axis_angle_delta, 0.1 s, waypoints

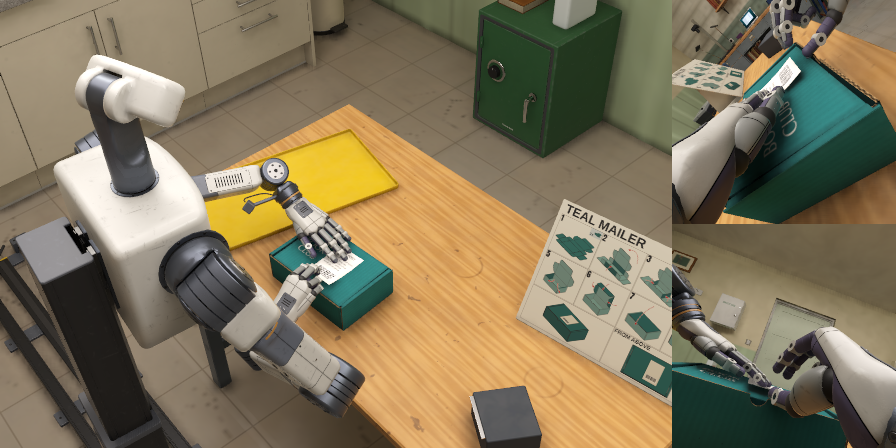R 394 83 104, 82 42 -38, 44 -5 90, 17, tips 16 30 125, 24 62 125, 6 63 125, -10 40 66, -22 39 60. L 480 199 39, 10 -25 -96, -13 96 -26, 30, tips 55 -104 74, 28 -144 96, 6 -154 101, -17 -144 99, -40 -123 86. Base. Camera -227 -1106 1500, 37 63 -68, 83 -56 -6

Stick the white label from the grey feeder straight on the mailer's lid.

right position: -4.2 -4.4 1.0; rotation: -0.39 0.39 0.84 0.8; gripper: 1.7; thumb: 0.0 0.1 0.0; index: 0.0 -0.1 0.0; middle: 0.0 0.0 0.0; ring: 0.0 0.0 0.0; little: 0.0 0.1 -0.1
left position: -0.2 0.8 -2.1; rotation: 0.87 0.39 0.31 7.5; gripper: 1.5; thumb: 0.0 0.0 0.0; index: -0.4 1.5 1.4; middle: -0.5 2.2 1.9; ring: -0.2 0.7 0.7; little: 0.0 0.0 -0.1
base: 0.0 0.0 0.0
